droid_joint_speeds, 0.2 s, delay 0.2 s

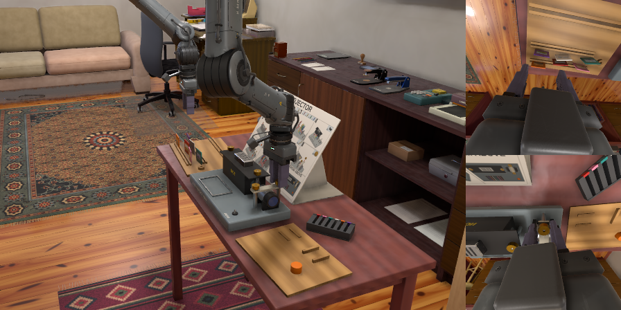R joints -17 19 -23 90 -22 -65 48, 251 -199 110, 1 -1 -100, 0 -100 1, 28. L joints 8 62 -56 94 -45 -30 82, 267 398 171, 0 0 -100, -27 -96 0, 59. Torso joints 728. Base. Camera -540 -1175 718, 50 77 -39, 84 -54 1

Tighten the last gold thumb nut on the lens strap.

[0.43, 0.43, -0.72, -0.03, -0.35, 0.28, -1.04, 0.70, 0.00, 0.00, 0.00, 0.00, 0.00, 0.00, 0.00, 0.37, 0.000, 0.000, 0.000, 0.00]
